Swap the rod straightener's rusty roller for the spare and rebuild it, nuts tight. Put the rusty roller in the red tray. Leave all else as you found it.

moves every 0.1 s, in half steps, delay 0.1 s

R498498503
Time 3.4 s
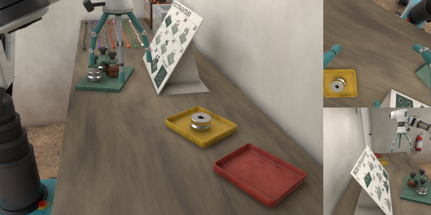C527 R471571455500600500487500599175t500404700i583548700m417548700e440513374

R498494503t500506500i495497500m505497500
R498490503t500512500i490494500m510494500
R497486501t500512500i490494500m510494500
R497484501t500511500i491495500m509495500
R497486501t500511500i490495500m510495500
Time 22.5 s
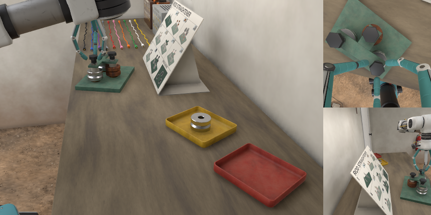C527 R437587524500600500474500403043t500472699i524514699m476513699e466521441

R496498500500646500500
R496496500500644500500
R496498500500644500500
R498498501500644500500
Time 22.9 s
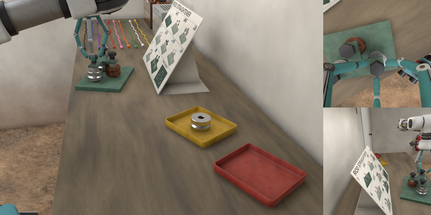C527 R437587524500600500416500446043t500472699i524514699m476513699e465518440

R498498501500644500500
R497496499500642500500e495478498
R496498500500628500500
R498498501500606500500t500502500i498499500m502500500
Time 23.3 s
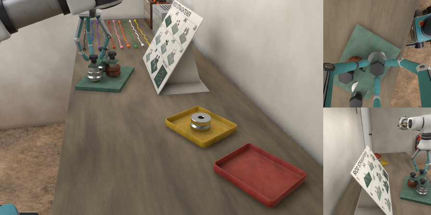C527 R437587524500600500403500525043t500472699i524514699m476513699e464515440

R496498502500568500500t500507500i496498500m504499500
R498498501t500504500
Rt500504500i497498500m503498500
R497498499500492500500t500504500i497498500m503498500
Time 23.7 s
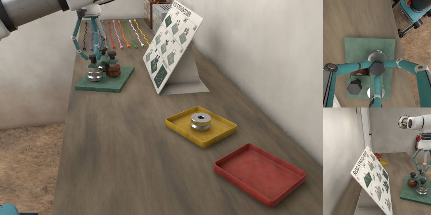C527 R437587524500600500420500560034t500477699i520512699m480512699e464513440

R497498499500452500500i497498500
R496498500500408500500t500499500i497498500m503498500
R496498502499374498500t500506498i492495498m508495498
R496498502499360498500t500521493i476485490m525486490
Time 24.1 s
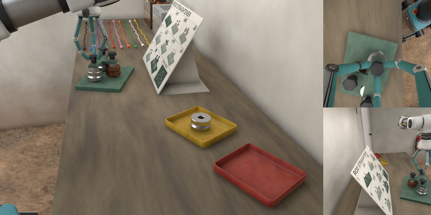C527 R437586524500600500403500523029t500479699i518511699m482510699e464515440

R498498501499356498500t500534486i461476480m539479480e505520502
R498498501500354500500t500530488i464478481m536480482
R497498499500354500500t500524491i470481486m529484487
R496496500500354500500t500522492i472481486
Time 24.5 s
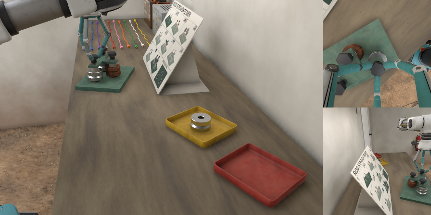C527 R437587524500600500412500452025t500482698i516511699m484510698e465517440

R496496500500356500500i472481487
R496496500500356500500e504518500
R497498499500356500500
R497496499500354500500
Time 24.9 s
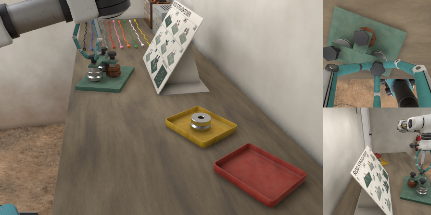C527 R437587524500600500476500403025t500482698i516511699m483510698e466521441

R497496499500354500500
R497498499499354498500
R497496499499356498500e504514498
R498496501500356500500t500526491i468478484m533482485
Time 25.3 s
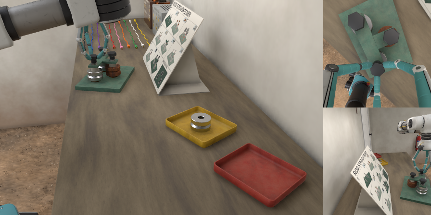C527 R437587524500600500565499424025t500482698i516511699m483509698e466524441

R498496501500356500500t500524492i470479485m532483486
R498498501500354500500t500526490i468478483m533482484
R498498501500354500500t500529489i465476481m537480482e502510499
R498496501500356500500t500532487i461475478m540479479
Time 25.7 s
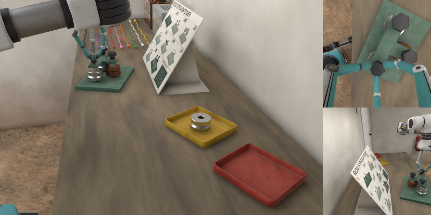C527 R437587524500600500600500498025t500482698i516510698m484509698e466526442

R498496501500356500500
R498496501500356500500
R498496501500354500500i461475479
R498496501500358500500m539479480
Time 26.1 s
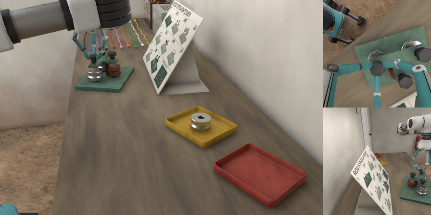C527 R437586524500600500576500565025t500482698i517510698m484510698e467527442

R496496502500372500500
R496496502499394498500t500524491i470481485m530483486
R496496502499432498500t500508498i489493497m510494497
Rt500499500i501500500m499500500
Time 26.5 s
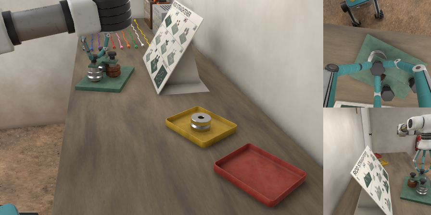C527 R437586524500600500515500599025t500482698i517510699m484510698e467530442

Rt500499500i501501500m499501500
Rt500499500i501501500m499501500
Rt500499500i501501500m499501500
Rt500496500i505502500m496503500
Rt500493500m495504500
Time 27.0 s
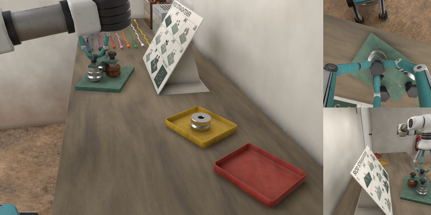C527 R437586524500600500507500600033t500477699i520512699m481511699e467530442

Ri504502500
Rt500497501m497501501
R498498501500526500500
R498498501500570500500e500490496
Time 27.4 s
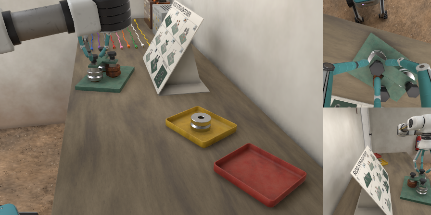C527 R437586524500600500507500600043t500471699i524514699m476514699e467530442

R498498501500612500500
R496498500500636500500
R496500500500642500500
R496498500502644499500
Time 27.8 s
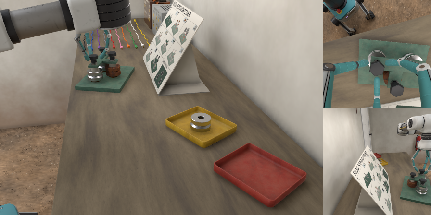C527 R437586524500600500563500577043t500472700i524514699m475514700e466528442

R497498499502644499500
R497498499502644499500
R497498499500644500500e500488496
R498498501500646500500
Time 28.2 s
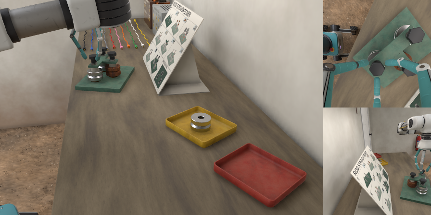C527 R437586524500600500600500495043t500472700i524514699m475514700e466526442

R496498502500646500500
R496498502502646499500
R496498500502644499500
R497498499502644499500e499486494
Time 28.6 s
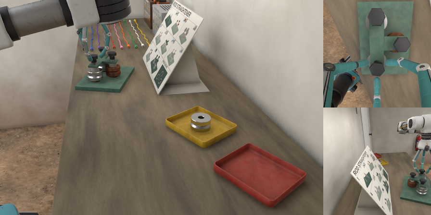C527 R437586524500600500563500422043t500472700i524514699m475514700e466524441

R497498499500644500500
R498498501500644500500
R498498501500644500500
R498498501500644500500
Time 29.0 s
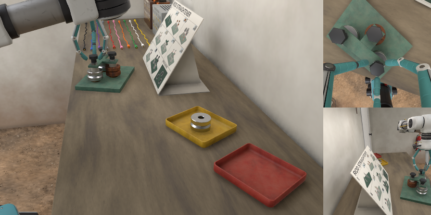C527 R437586524500600500485500401043t500472700i524514699m475514700e466521441

R496498500500646500500e496480497
R496496500502646499500
R496496500502646499500
R498498501502644499500
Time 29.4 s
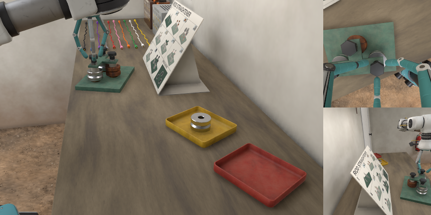C527 R437586524500600500416501446043t500472700i524514699m475514700e465518440

R498498501500644500500
R497498499500644500500
R496498502500636500500
R496498500500620500500e495482496
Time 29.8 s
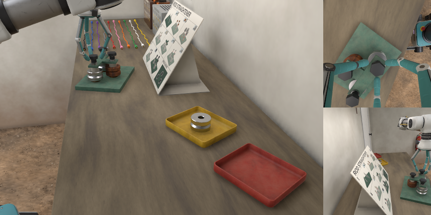C527 R437586524501600500403501525043t500472700i524514699m475514700e464515440

R497498499500588500500t500505500i496498500m505497500
hold
Rt500505500m505497500
Rt500505500i497498501m505497500
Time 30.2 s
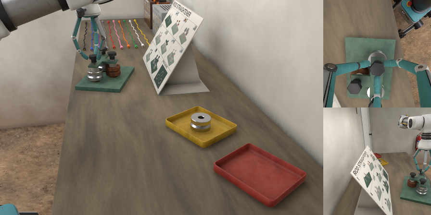C527 R437586524501600500419501559035t500476700i521512699m480512700e463512440

R496498502500474500500t500505500i497498501
R496498502500430500500t500501500i499500500m501500500
R496498500500388500500t500509497i489493496m512493496
R498498501500364500500t500517494i480488492m522489491
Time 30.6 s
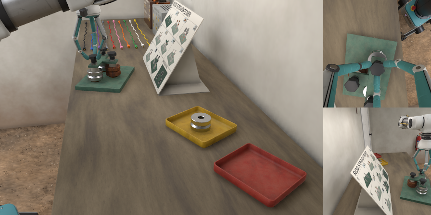C527 R437586524500600500409500541030t500479700i519511700m482510700e464513440

R497498499500356500500t500517494i480487492m522489491
R497498499500356500500
R496498500499356498500e504516500
R496496500499356498500t500516495i480487492m522488491
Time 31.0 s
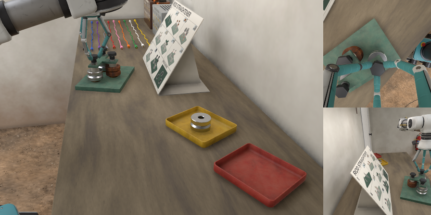C527 R437586524500600500408500462026t500481699i517511699m483509699e465518440

R497496499499354498500t500518494i478485491m525487490
R497496499500354500500t500520493i476484489m527486488
R497496499500354500500i475484489m527485488
R497496499500356500500
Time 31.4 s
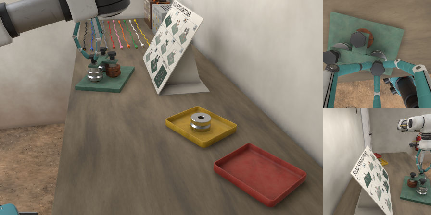C527 R437586524500600500477500403025t500481698i517510699m484509699e466521440

R498496501499356498500t500522492i473483488m529484487
R498496501499356498500m530484487e503514501
R498496501499356498500
R498496501500354500500i473482487m530484486
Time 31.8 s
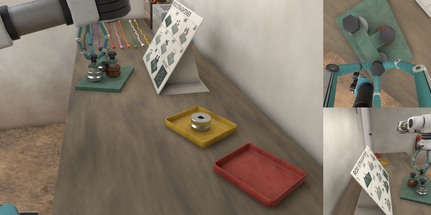C527 R437586524500600500548500412025t500482698i517510699m484509699e466523441

R498496501500354500500
R498496501500354500500
R498496501500356500500t500523492i472482487m531484486e502510499
R498496501500356500500
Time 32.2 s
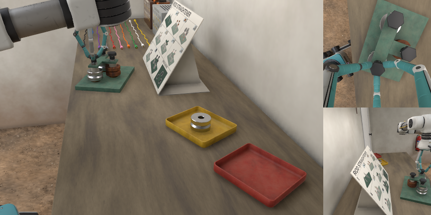C527 R437586524500600500599500487025t500481698i517510699m484509699e466526442

R498496501500356500500t500524491i471481486m532483485
R498496501500354500500
R499496503500354500500
R496496502500354500500
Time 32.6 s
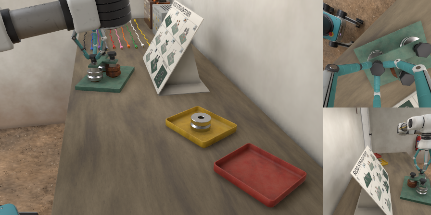C527 R437586524500600500576500565025t500481698i517510699m484509699e467528442

R496496502500364500500
R496496502500382500500
R496496502499414498500t500512496i484490494m516491494
R496496502499452498500t500499500i500499500m500499500
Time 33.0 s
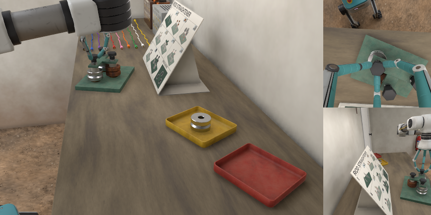C527 R437586524500600500521500598025t500481698i517510699m484509699e467530442

Ri501500500m499500500
R496496500500496500500t500499500i501501500m499501500
Rt500499500i502501500m499502500
Rt500498500i502501500m499502500
Rt500494500i505503500m494504500
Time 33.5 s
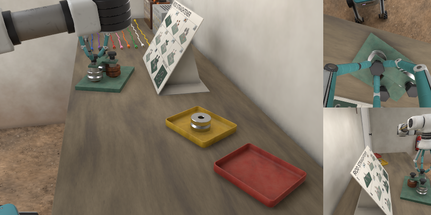C527 R437586524500600500507500600031t500478699i520511699m481510699e467530442

hold
hold
R498498501500546500500e502496495
R498498501500592500500
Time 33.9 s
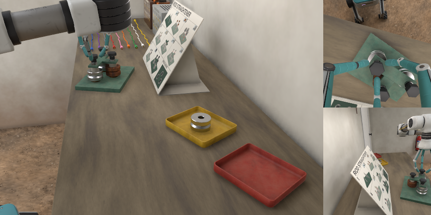C527 R437586524500600500507500600043t500472699i524514699m476514699e467530442

R498498501500630500500t500500501
R497498499500642500500
R496500500500644500500e500488496
R496498500502646499500
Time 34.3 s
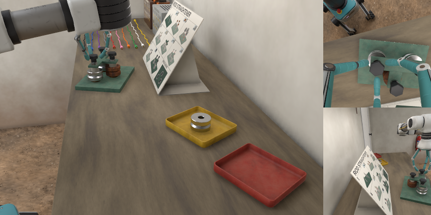C527 R437586524500600500571500571043t500472700i524514699m475514699e467528442

R496498502502644499500
R498498501500644500500
R498498501500644500500
R498498501500646500500
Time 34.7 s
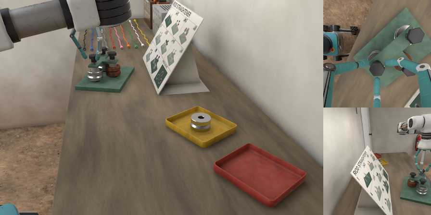C527 R437586524500600500600500505043t500472700i524514699m475514699e466526442

R496498500502646499500
R496498500502644499500e499484494
R497498499500644500500
R497496499500644500500
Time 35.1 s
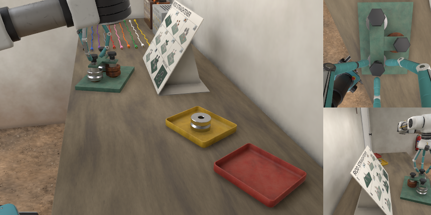C527 R437586524500600500563500422043t500472700i524514699m475514699e466523441

R497498499500646500500
R498498501500646500500
R498498501500644500500
R498498501500644500500e497482495
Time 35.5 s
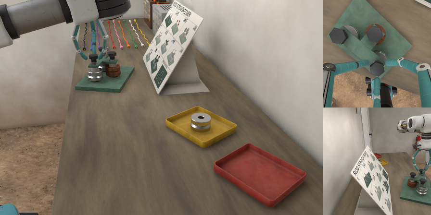C527 R437586524500600500484500401043t500472700i524514699m475514699e466521441

R496498500500644500500
R496496500500646500500
R496498500500646500500
R498498501500644500500
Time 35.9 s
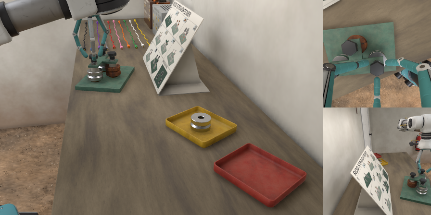C527 R437586524500600500416500446043t500472700i524514699m475514699e465518440

R498498501500644500500
R497498499500642500500
R498498501499628498500e495478494
R496498500500606500500t500503500i498499500m502499500
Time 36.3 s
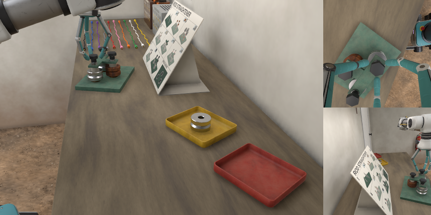C527 R437586524500600500401500515043t500472700i524514699m475514699e464515440

R496498500500568500500t500506500i496498500m504498500
Rm504498500
Rt500506500i496498500m504498500
R498498501500492500500i497498500m504498500
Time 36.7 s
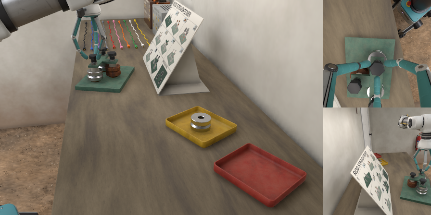C527 R437586524500600500420500560035t500477700i521512699m479512699e464513439

R498498501499452498500i497498500m504498500
R496498502499406498500t500504498i497498499m503498499
R496498502500372500500t500512496i488492496m512493496
R496498502500360500500t500519493i479487491m522488491
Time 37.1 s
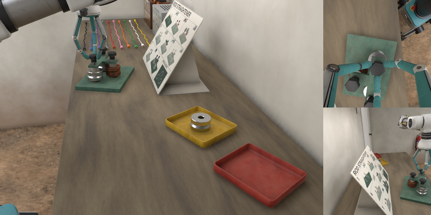C527 R437586524500600500409500541029t500480700i518511699m481510700e464514440

R497498499500356500500t500524491i473484488m527485488
R496496500499356498500t500525491i471482487m529483487e504516503
R496496500499354498500t500523492i473483488m527485488
R496496500499356498500t500519494i478485491m524487491
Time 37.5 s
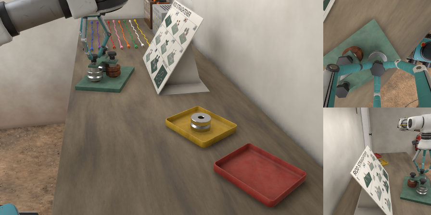C527 R437586524500600500408500462025t500482698i517511698m483510699e465518440

R496496500500354500500
R497496499500356500500t500522493i474483489m527485489
R497496499500354500500t500519494i478485491m523487491
R497496499500356500500
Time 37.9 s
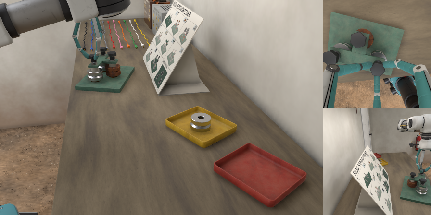C527 R437586525500600500467500406025t500482699i517510698m483510699e466521441

R497496499499356498500m522488491e503514501
R497496499499356498500t500518494i479486491
R498496501499354498500t500520493i477485490m524487490
R498496501500354500500t500523492i474483488m527486488
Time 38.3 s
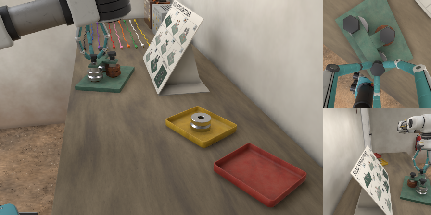C527 R437586524500600500547500412026t500482699i517510698m483509699e466523441

R498496501500354500500t500519494i479485491m523488491
R498496501500356500500t500522493i475483489m527486489e502510499
R498496501500356500500t500524491i472481487m530484487
R498496501500356500500t500527490i469480485m532482485
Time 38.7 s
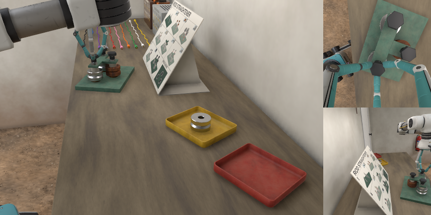C527 R437586524500600500599500487025t500482699i517510698m483509699e466526441

R498496501500356500500m532483485
R498496501500354500500t500526490
R498496501499354498500
R498496501499358498500
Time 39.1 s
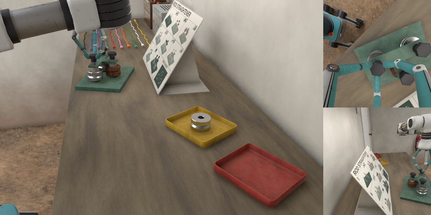C527 R437586524500600500583500556025t500482698i517510698m484510698e467528442

R496498502499372498500t500526490i467480484m531480485
R496498502500394500500t500527490i465480483m532479484
R496496502500432500500
R496492502500466500500
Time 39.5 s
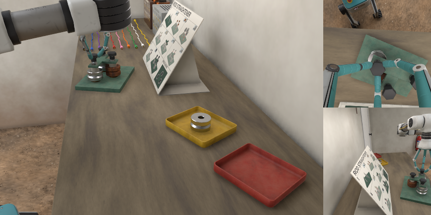C527 R437586524500600500515500599025t500482698i517509698m485510698e467530442

R496490502
R496490502t500520494i474485489m524484490
Rt500518494i476487490m521486491
Rm521485491
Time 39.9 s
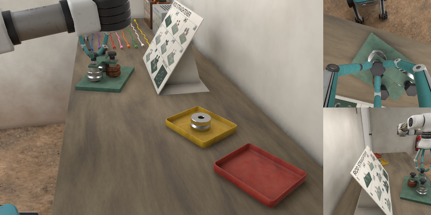C527 R437584524500600500506500600025t500482698i518509698m484510698e466529443

hold
hold
R497492499
R498486496500504500500
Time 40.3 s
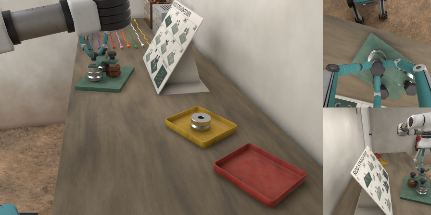C527 R437584524500600500506500600025t500482698i517510698m484510698e466529443

R502482481500522500500e505486479
R505486461500548500500
R511500434500582500500
R516516413500610500500
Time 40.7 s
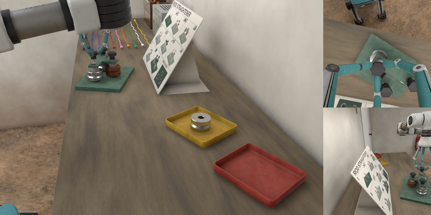C527 R438582521500600500522500598025t500482698i517510698m484510698e468527437

R520530400500626500500
R521538397500634500500t500522492i472484487m526483488
R521540397500636500500t500525491i468482485m529481486
R519542398500636500500t500527490i465480483m533479484e512518388
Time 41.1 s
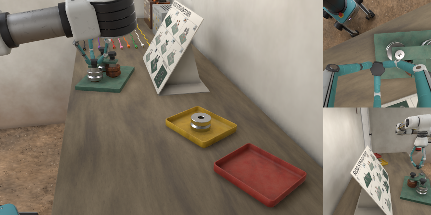C527 R442587504501600500581499559025t500482698i517510698m484510698e472530420

R519542398500636500500e506514385
R519542398500636500500m532479484e499514386
R517540399500636500500i466481483e494518384
R517542399499636503500t500526491i466481484m531480485e489522382
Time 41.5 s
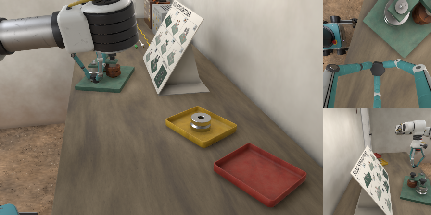C527 R445595487501600500599499485025t500482698i517510698m484510698e472533401

R520542400501634502500
R519542402500634500500
R517542415500630500500
R511542434498618501500t500525491i467481484m530480485
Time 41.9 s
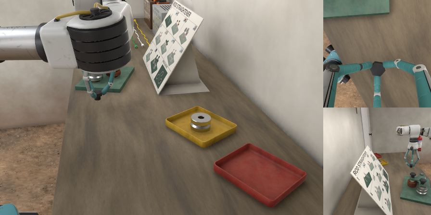C527 R449602472500600501567500426025t500482698i517510698m484510698e470536386

R505536461498588501500
R502526483497554499500
R498514496t500521493i471484487m526483488
Rt500517495i477487490m520486491
